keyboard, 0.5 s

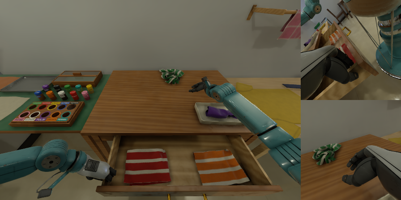R 262 412 558, -58 64 49, 65 0 76, 26, tips 15 26 124, 21 67 125, 4 67 126. L -184 538 121, 1 100 0, -100 1 0, 11, tips 15 -34 124, 21 -60 125, 4 -59 126. Base. Head 0 42. Camera 1308, 0 67 74, 100 0 0

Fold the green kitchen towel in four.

R> x1 L> a1 x11 thumb 1 -8 -2 index 0 6 -2 middle 0 1 -1
